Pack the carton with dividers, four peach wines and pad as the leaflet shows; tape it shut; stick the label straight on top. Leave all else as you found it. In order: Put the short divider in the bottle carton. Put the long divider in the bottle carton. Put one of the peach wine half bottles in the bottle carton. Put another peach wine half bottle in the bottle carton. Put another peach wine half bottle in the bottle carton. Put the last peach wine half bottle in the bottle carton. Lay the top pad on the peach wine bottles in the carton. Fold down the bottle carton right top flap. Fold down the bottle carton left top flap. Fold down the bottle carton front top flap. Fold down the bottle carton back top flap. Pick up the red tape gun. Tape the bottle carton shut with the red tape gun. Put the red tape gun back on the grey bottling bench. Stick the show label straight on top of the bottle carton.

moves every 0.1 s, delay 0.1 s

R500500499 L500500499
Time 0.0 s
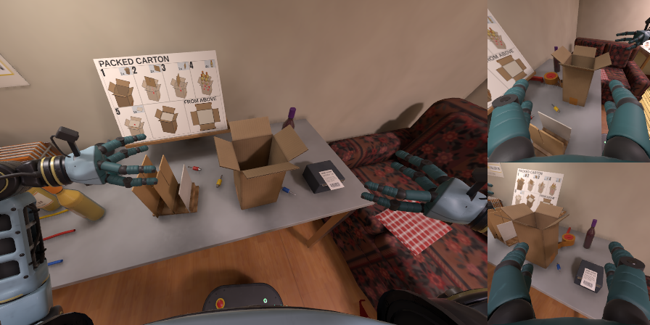C549 R582575301445527579580488559112t519434631i519566631m481566631r481434631e579614215 L439573313583527549551496414112t519566631i519434631m481434631r481566631e402609230 E497549

E510498
E535494
E568489
L500499499 E600483
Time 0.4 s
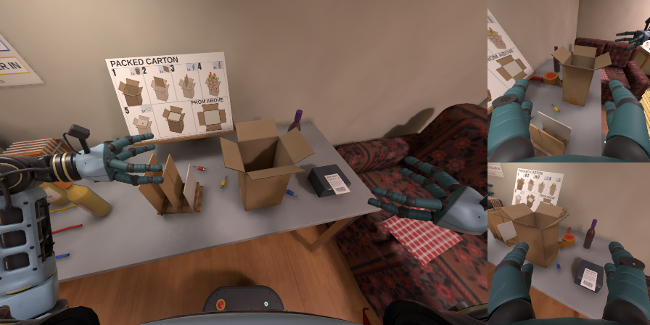C548 R590575291454527585586488550112t519434631i519566631m481566631r481434631e578615206 L450573319588527539541496409112t519566631i519434631m481434631r481566631e404609241 E503548

E619480
E619480
E601483
E567489
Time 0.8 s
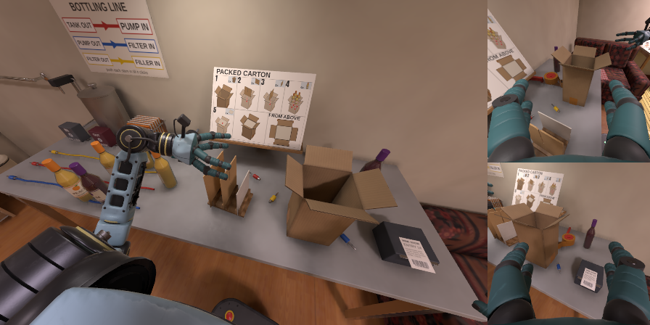C543 R610577241499527596599488505112t519434631i519566631m481566631r481434631e560617171 L498575331596527494495496400112t519566631i519434631m481434631r481566631e421611283 E531543

hold
hold
hold
hold
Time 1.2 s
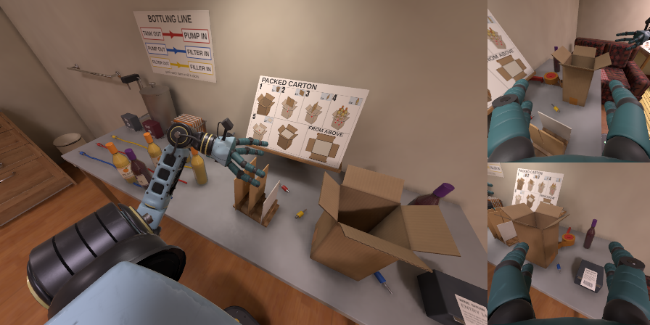C542 R611578227510527596599488493112t519434631i519566631m481566631r481434631e553617164 L511576330595527482483496402112t519566631i519434631m481434631r481566631e429612291 E538542

hold
hold
hold
B498495503
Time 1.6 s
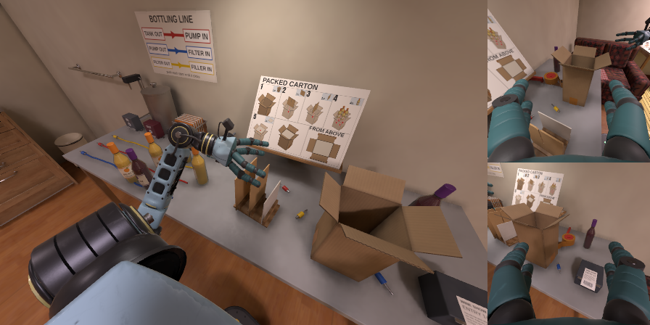C542 R611578227511527596599488492112t519434631i519566631m481566631r481434631e553617164 L512576330595527482483496402112t519566631i519434631m481434631r481566631e429612292 E538542

B493484510
B486470519
B481457526
B478449532
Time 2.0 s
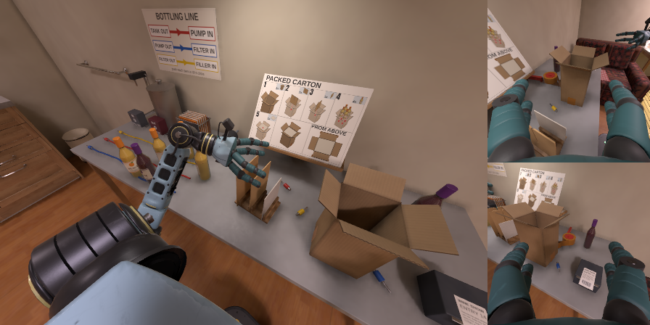C542 R612578226511527596599488492112t519434631i519566631m481566631r481434631e554617162 L512576329595527482482496402112t519566631i519434631m481434631r481566631e430612290 E538542

B476444535
B476444535
B477447532
B480455528
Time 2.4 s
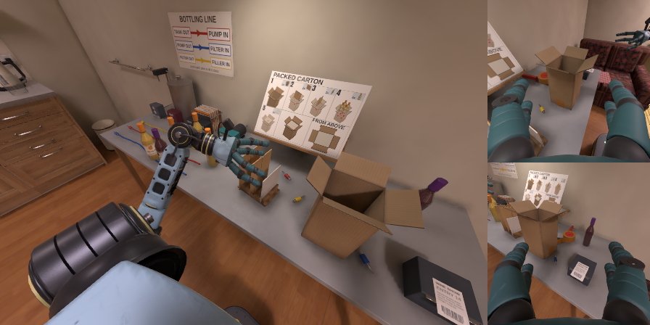C542 R611578227511527596599488492112t519434631i519566631m481566631r481434631e553618165 L511576330595527482483496402112t519566631i519434631m481434631r481566631e429612292 E538542

B485465522
B491478514
hold
hold
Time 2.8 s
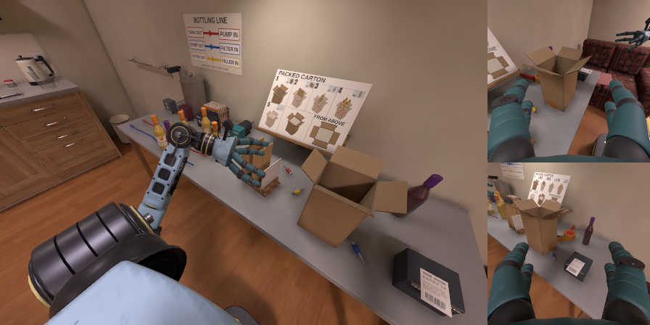C541 R611578228511527596599488492112t519434631i519566631m481566631r481434631e552618166 L511575330595527482483496402112t519566631i519434631m481434631r481566631e428612293 E538542

hold
hold
hold
hold
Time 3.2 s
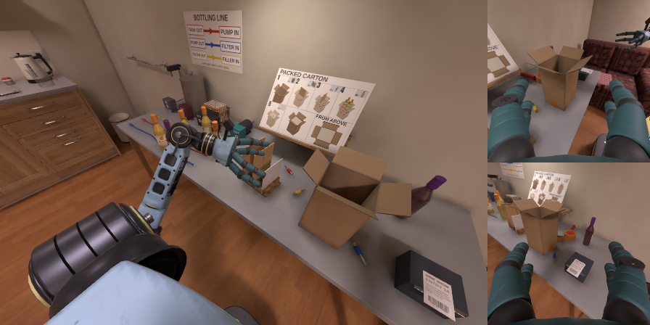C542 R611578227511527596599488492112t519434631i519566631m481566631r481434631e553617164 L512576330595527482482496402112t519566631i519434631m481434631r481566631e429612291 E538542

hold
R499499500
hold
hold
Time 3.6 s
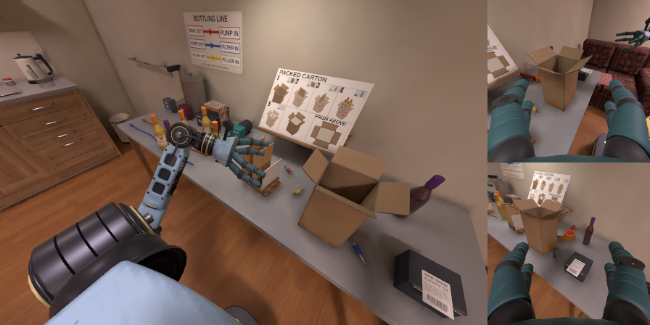C542 R611578227511527596599488492112t519434631i519566631m481566631r481434631e553617164 L512576330595527482483496402112t519566631i519434631m481434631r481566631e429612291 E538542

hold
Rt500508500i500492500m500492500r500508500 L499503504500496502500t500492500i500508500m500508500r500492500
Rt500512500i500488500m500488500r500512500 L497508511499491503500t500488500i500512500m500512500r500488500
Rt500511500i500489500m500489500r500511500 L495513519499485505500t500488500i500512500m500512500r500488500
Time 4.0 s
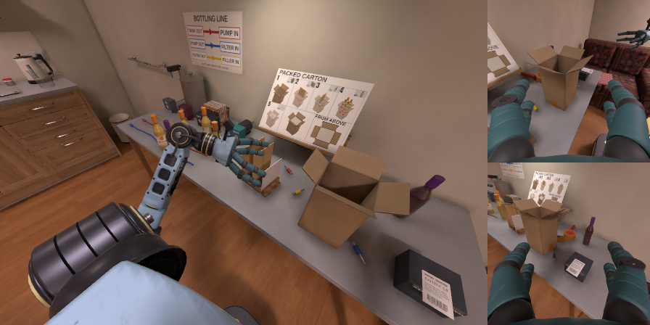C542 R611578227511527596599488492102t519441632i519560632m481560632r481440632e553617164 L511577331595529486487495401103t519559631i519440631m481440631r481560631e429612291 E538542

Rt500511499i500489499m500489499r500510499 L495516523499481507500t500489500i500511500m500511500r500489500
Rt500511500i500489500m500489500r500511500 L494518526499479508500t500489500i500511500m500511500r500489500
Rt500511500i500489500m500489500r500511500 L494518527499478508500t500489500i500511500m500511500r500489500
Rt500512500i500488500m500488500r500512500 L494518528499478508500t500489500i500511500m500511500r500489500
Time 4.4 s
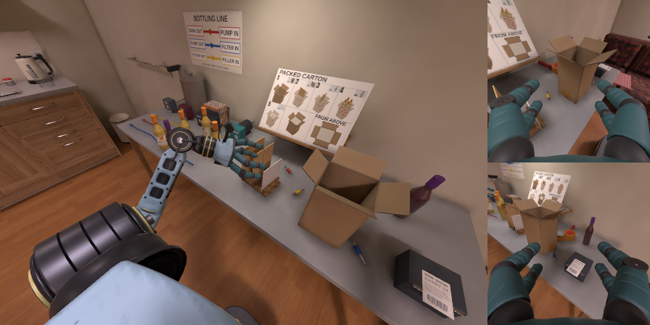C542 R611578227511527596599488492076t519455631i519547631m481547631r481453631e553617164 L510583341593536507510494401076t519545631i519453631m481453631r481547631e426612288 E538542

Rt500512500i500489500m500489500r500511500 L495518528499478508500t500489500i500511500m500511500r500489500
Rt500512500i500489500m500489500r500511500 L495519527499478509500t500489500i500511500m500511500r500489500
Rt500512500i500488500m500488500r500512500 L495519527499478509500t500488500i500511500m500511500r500489500e499500499
Rt500512500i500488500m500488500r500512500 L495518527499477508500t500488500i500512500m500512500r500488500
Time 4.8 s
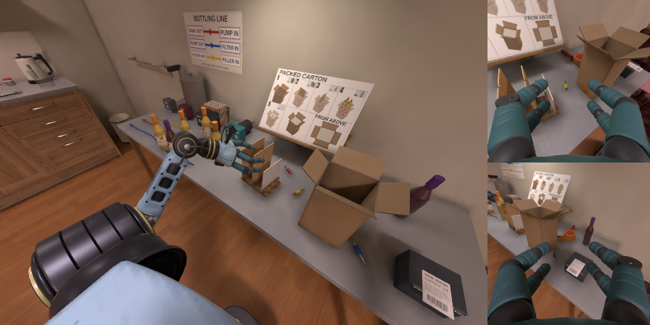C542 R611578227511527596599488492048t519470631i519534631m481534631r481466631e553617164 L508590351584546529535494407050t519531631i519465631m481465631r481535632e424611287 E538542

Rt500512500i500488500m500488500r500512500 L495518528499477508500t500487500i500512500m500512500r500488500
Rt500506500i500487500m500487500r500513500 L495518528499478508500t500488500i500513500m500513500r500487500
Rt500506500i500494500m500494500r500506500 L495518527499479508500t500494500i500513500m500513500r500487500
Ri500494500m500494500r500506500 L496515523499482507500t500495500i500506500m500506500r500494500
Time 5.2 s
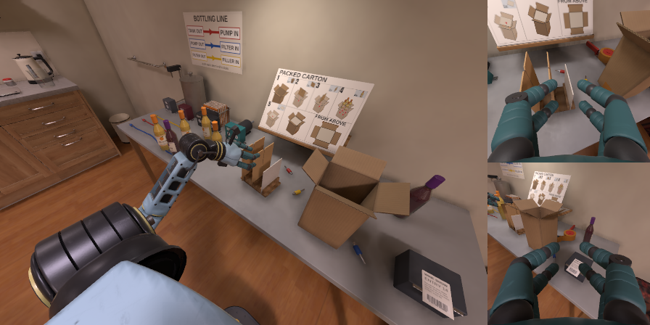C542 R611578227511527596599488492024t519480631i519521632m481521632r481479632e553617164 L506597361570554548558497419022t519517632i519480632m481480632r481520632e425611289 E538542

Rt500504499i500495498m500495498r500505498 L497511517500486506500t500498499i500502499m500502499r500498499
Rt500508497i500488496m500488496r500512496 L498506510500491504500t500494498i500506497m500506497r500494497
Rt500500499i500499500m500499500r500502500 L498503505500495502500t500499500i500503500m500503500r500497500
Rt500498501r500499501
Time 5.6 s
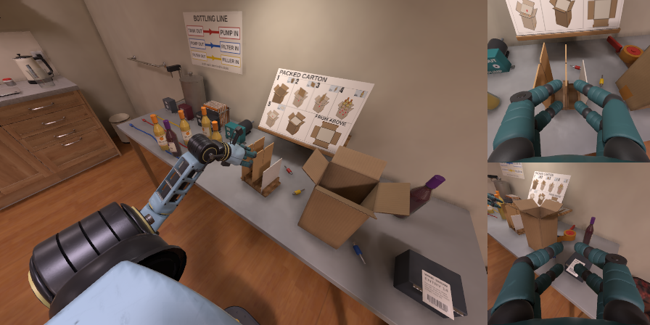C542 R611578227511527596599488492010t519487629i519513629m481513629r481487629e553617164 L505600366560557556569500427012t519513630i519485630m481485630r481515630e427611291 E538542

L499500500t500502501
hold
hold
hold
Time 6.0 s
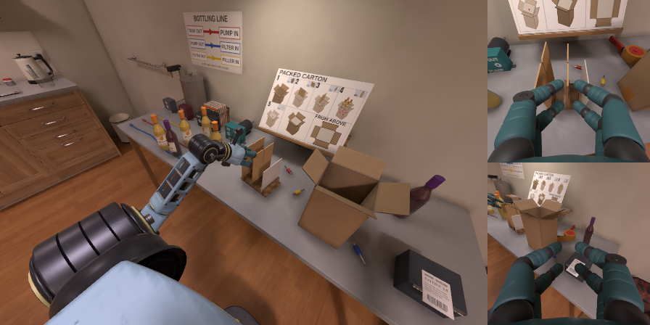C542 R611578227511527596599488492018t519483631i519517631m481517631r481484631e553617164 L505600367559557556569500428014t519515631i519485631m481485631r481515631e427611291 E538542

hold
R499499498 L499499499
hold
hold
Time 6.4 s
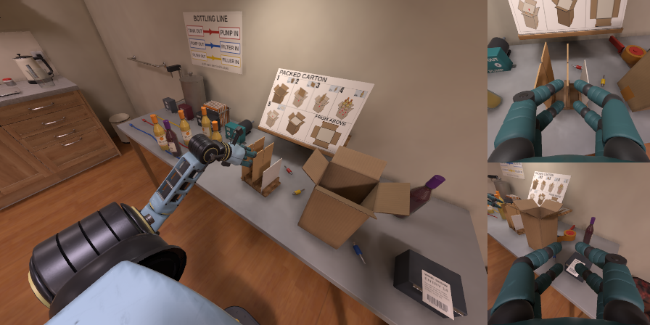C542 R611578227511527596599488492018t519483631i519517631m481517631r481483631e553617164 L505600366559557556569500428014t519515631i519485631m481485631r481515631e427611291 E538542

hold
L504504503500499500500
L508509508
L513513513e512504505
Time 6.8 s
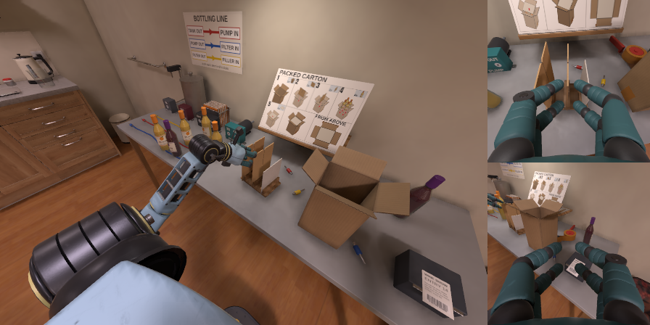C542 R611578227511527596599488492018t519483631i519517631m481517631r481483631e553617164 L506601368559557557570500428014t519515631i519485631m481485631r481515631e428611292 E538542

L515516515500499500500
L517516516
L516516516t500495500i500506500m500506500r500494500
L514515514
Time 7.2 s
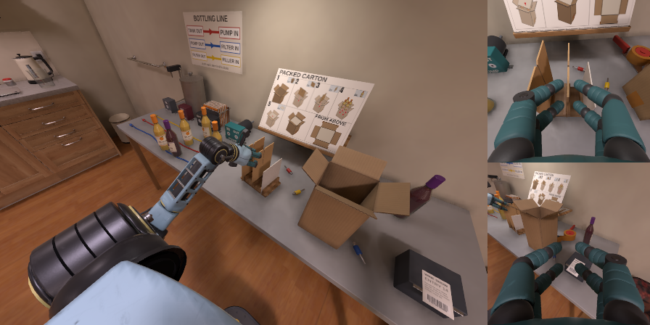C542 R611578227511527596599488492018t519483631i519517631m481517631r481483631e553617164 L512607373558558557570500429012t519514631i519486631m481486631r481514631e433612294 E538542

L512512512t500494500i500506500m500506500r500494500
L508508507t500494500i500506500m500506500r500494500
Lt500494500i500506500m500506500r500494500
R499500499 Lt500495497i500508496m500509496r500492496
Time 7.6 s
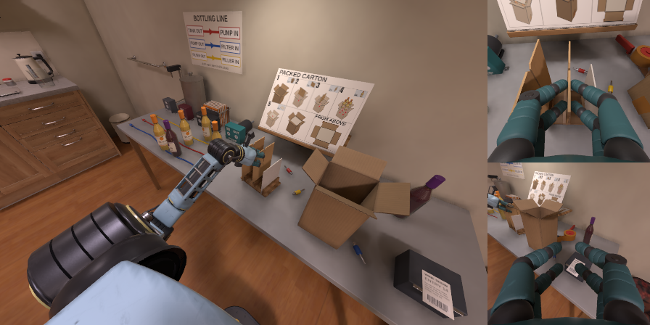C542 R611578227511527596599488492018t519483631i519517631m481517631r481483631e553617164 L515610377558557557570500429000t519508632i519492632m481491632r481508632e435612296 E538542

Lt500485491i500523486m500524485r500478486
Lt500477484i500535473m500536472r500466474
Lt500475483i500536471m500537470r500464471
Li500535472
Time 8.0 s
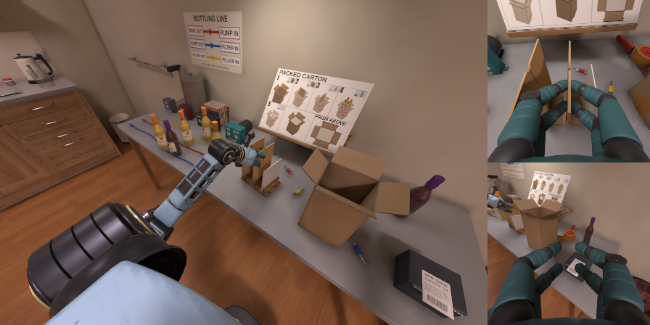C542 R611578227511527596599488492018t519483631i519517631m481517631r481483631e553617164 L515611377558557557570500429000t519507630i519494630m481493631r481506630e435612296 E538542

Lr500465472
Lt500476485
R499499501500500501500 L499498500
R499498507500500504500 L499492499
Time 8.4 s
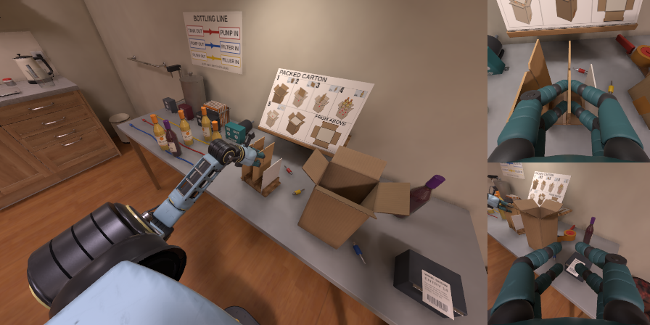C542 R611578227511527596599488492018t519483631i519517631m481517631r481483631e553617164 L515610377558558557570500429000t519507630i519494630m481493631r481506630e435612296 E538542

R498495516500500508500 L499483499
R497493527500499514500 L500471499e505495512
R495491535501499519500 L500462499e507492517
R494489539501499522500 L500453499e509488523
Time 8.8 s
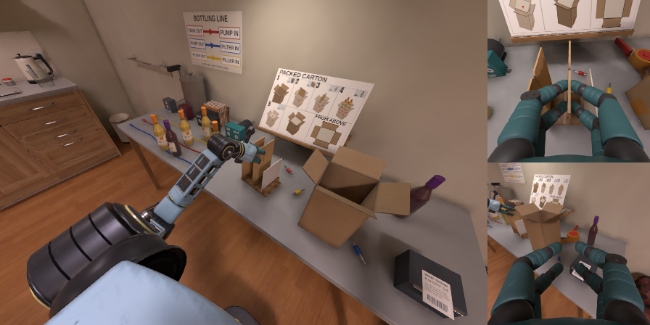C542 R610576235506528596600502493018t519483631i519517631m481517631r481483631e559616163 L515602377558557557570500429000t519507630i519494630m481494631r481506630e436610299 E538542

R492489540501499523500 L500446499e510484528
R491488539500499523500 L500440497498500497500e514481531
R490488538500499523500 L501436495495500494500e518478532
R489488537500499523500 L504437492491501490500e523478530
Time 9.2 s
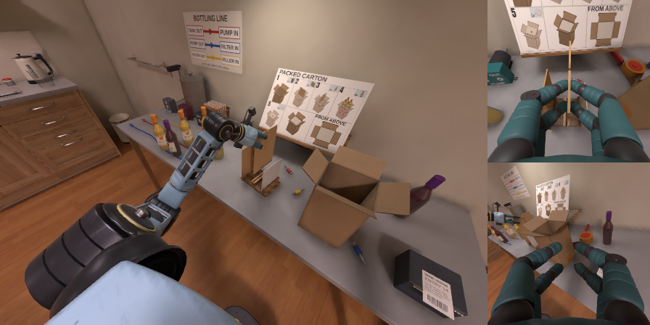C542 R608572249497529596595530494018t519483631i519517631m481517631r481483631e570614164 L515583376560557556570496429000t519507630i519494630m481494631r481506630e441604309 E538542

R488488536501499523500 L506440489488501487500e526478527
R487488534501499524500 L507445487485501485500e527480523
R486487532501499524500 L507450486484501484500e526482519
R484487531501499524500 L507453486484501483500e525483516
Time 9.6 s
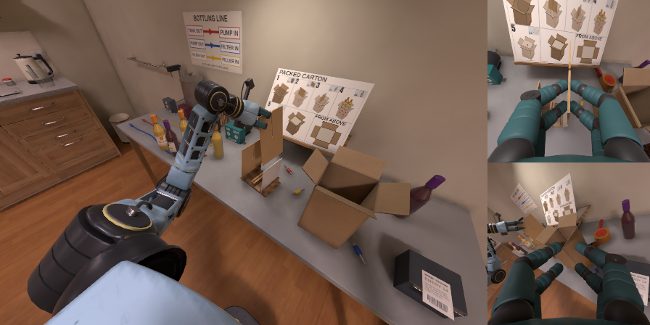C542 R603568262488526596583555496018t519483631i519517631m481517631r481483631e580612169 L518563372569555546567474431000t519507630i519494630m481494631r481506630e449597318 E538542

R483488530501498523500 L507455486485501483500
R482488528501498523500 L507457486485501483500e514481514
R481487527500498523500 L507459485485502484500e510482512
R480487525500498524500 L508464484484502484500
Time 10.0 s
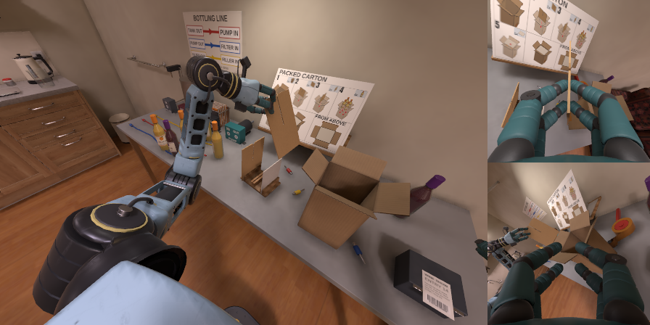C542 R597564272479521596565576497018t519483631i519517631m481517631r481483631e585610175 L521548367580548536559449438000t519507630i519494630m481494631r481506630e455591323 E538542

R479487524501498524500 L508468483484502484500
R478487522501499524500 L510474481484502484500e512496502
R477487521501499524500 L510479480484502484500e506499500
R475487520500498524500 L511485477483502484500
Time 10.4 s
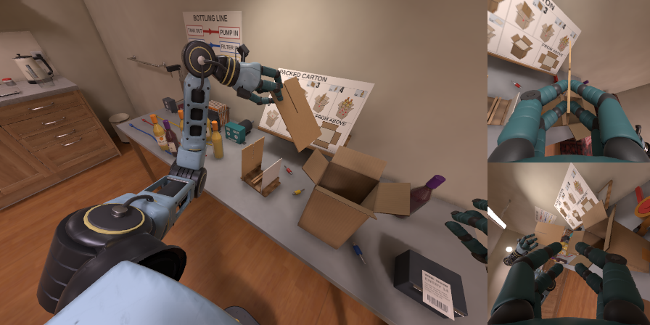C542 R590560280473514595541591498018t519483631i519517631m481517631r481483631e587611182 L524538361589538526546428449000t519507630i519494630m481494631r481506630e459588324 E538542

R474486519501498523500 L512491476483503485500
R473486517501498523500 L513497474483504485500
R473487515501498523500e490508523 L515502473483504485500
R476489511501498520500 L515509470483504485500
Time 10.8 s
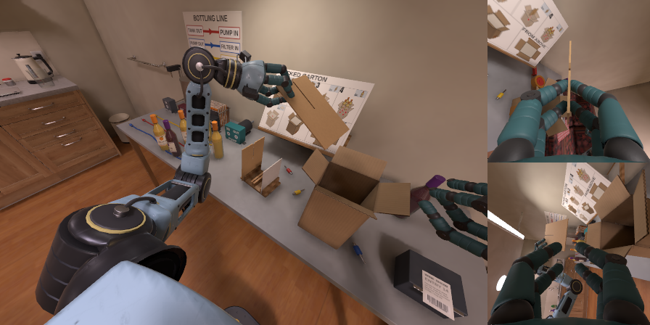C542 R581555287468505595514599499018t519483631i519517631m481517631r481483631e586612189 L529536352595526516530412464000t519507630i519494630m481494631r481506630e464593320 E538542

R481491508501498515500 L515514469482504486500
R488494504500499509500 L516521468483505487500
L517525467483505487500e514536457
L517530467484505488500e513537451
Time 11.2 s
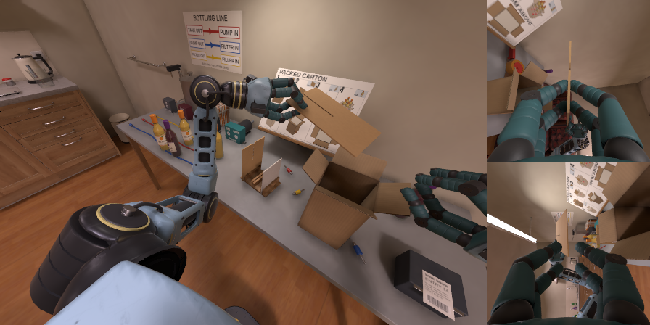C542 R576553289466500594500600500018t519483631i519517631m481517631r481483631e584614193 L535542341599512507513402483000t519507630i519494630m481494631r481506630e468605309 E538542

L516530469485505489500
L512526475488504492500
L508518482492503494500
L504511489495502497500
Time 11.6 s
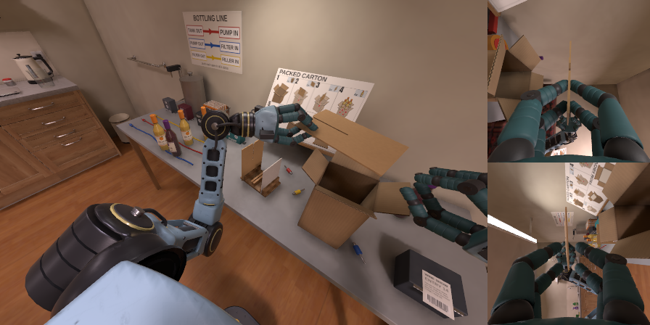C542 R576553290466500594500600500018t519483631i519517631m481517631r481483631e584614193 L540551332600502502502400498000t519507630i519494630m481494631r481506630e470615293 E538542

L502505494
L500502497499501499500
hold
L499500499t500477486m500537470
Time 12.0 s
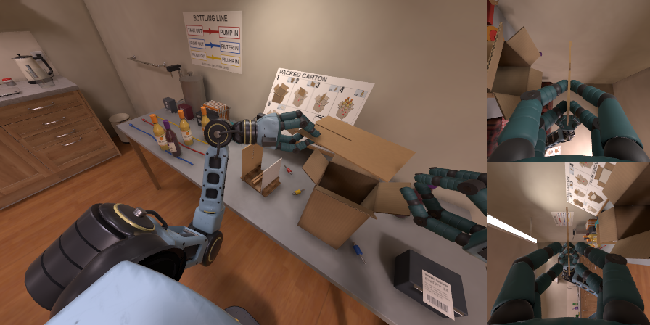C542 R576553290466500594500600500018t519483631i519517631m481517631r481483631e584614193 L540553331600500501500400500000t519507630i519494630m481494631r481506630e470616291 E538542

hold
hold
R499500506501499500500
R498500513502499500500
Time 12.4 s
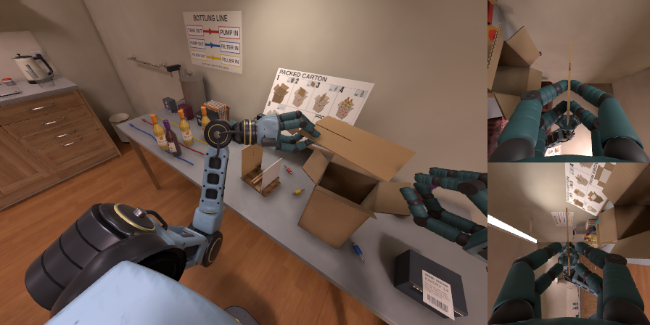C542 R576553290466500594500600500018t519483631i519517631m481517631r481483631e584614194 L540553331600500500500400500000t519507630i519494630m481494631r481506630e470616291 E538542

R496500520503499500500
R494500523502499499500
R492500524
R491499523t500505500i500495500m500495500r500505500
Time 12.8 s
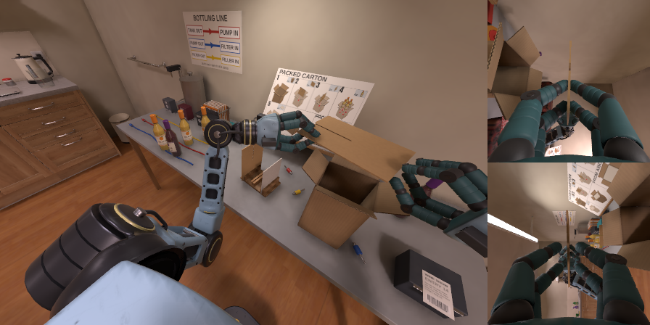C542 R575553298464498593501600502018t519483631i519517631m481517631r481483631e584613199 L540553331600500501500400500000t519507630i519494630m481494631r481506630e470616291 E538542

R491499520
R492499516t500505500i500495500m500495500r500505500
R494499509t500506500i500495500m500495500r500505500
Rt500505500i500495500m500495500r500505500
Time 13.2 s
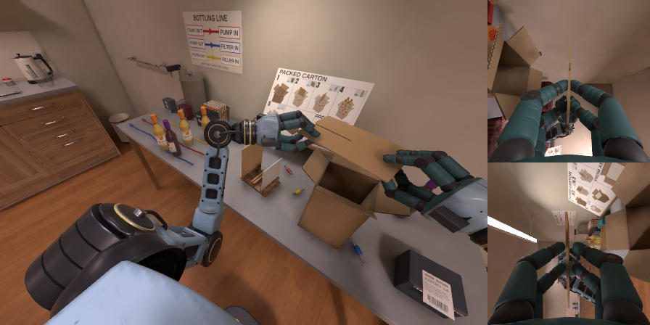C542 R572553304464498593501600502007t519489631i519512631m481512631r481489631e584612204 L540553331600500501500400500000t519507630i519494630m481494631r481506630e470616291 E538542

Rt500506500i500495500m500495500r500505500
R499499499t500505500i500495500m500495500r500505500
Rt500505498i500493497m500493497r500506497
Rt500514492i500478487m500478487r500521488
